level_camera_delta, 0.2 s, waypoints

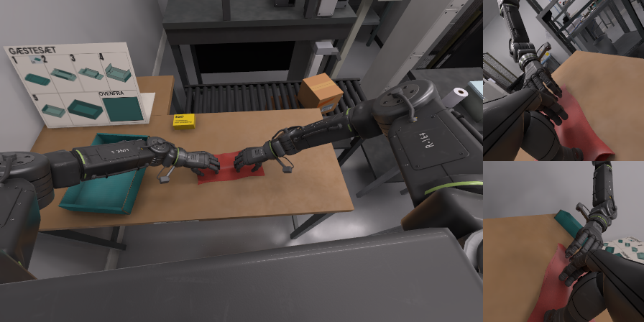R 16 649 333, -27 96 -3, -96 -27 -8, 43, tips 12 10 105, 17 66 105, 4 66 105, -11 66 102, -23 68 92. L -116 649 322, 28 96 3, -96 28 -9, 42, tips 13 -11 105, 17 -66 105, 3 -66 105, -11 -66 102, -23 -68 92. Base. Head -7 60. Camera 1470, 0 87 50, 100 0 0

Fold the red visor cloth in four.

R501491501500500500505t499495500i500500500m500500500r500499501l500500500 L500490500500500500503t500501500i500500500r500500500l500500500 B500500500
